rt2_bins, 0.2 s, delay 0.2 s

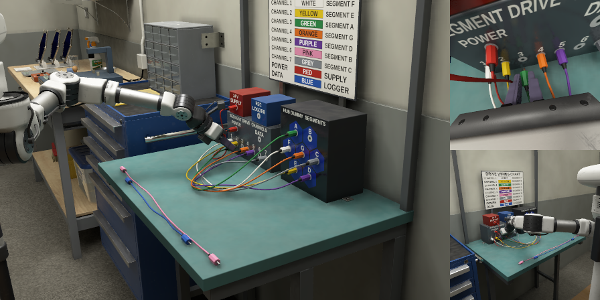R 838 371 51, 67 23 -70, 32 -95 0, 14. Base. Camera 569 -1188 563, 15 94 -32, 98 -17 -4

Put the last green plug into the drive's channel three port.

0 133 130 128 128 128 128 255 128 128 128
